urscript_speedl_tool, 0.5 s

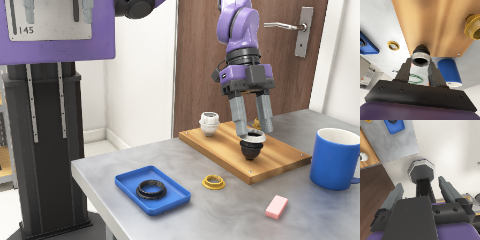R -225 62 689, 0 100 0, -87 0 -48, 94. L 156 250 635, 17 87 -46, 94 0 33, 44. Camera 338, 2 35 94, 100 -4 0

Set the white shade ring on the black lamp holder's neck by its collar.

speedl(in_tool([0.000, 0.000, 0.000, 0.00, 0.00, 0.00]), a=5) # right
rq_move(0) # right
speedl(in_tool([0.002, -0.001, -0.002, 0.31, -0.01, 0.54]), a=5) # left
rq_move(100) # left
